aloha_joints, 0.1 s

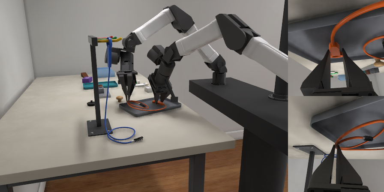R joints 4 43 79 46 50 -69, 527 -190 45, 12 65 -75, -98 22 3, 4. L joints 55 60 55 29 76 -19, 388 -206 21, 13 -60 -79, 98 22 0, 24. Camera 643 805 331, -18 -95 -26, -98 19 -3
[0.951, 1.043, 0.967, 0.513, 1.331, -0.325, 0.32, 0.068, 0.749, 1.379, 0.796, 0.878, -1.196, 0.06]

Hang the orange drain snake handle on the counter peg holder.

[0.951, 1.043, 0.977, 0.507, 1.332, -0.324, 0.26, 0.068, 0.750, 1.379, 0.796, 0.878, -1.196, 0.02]
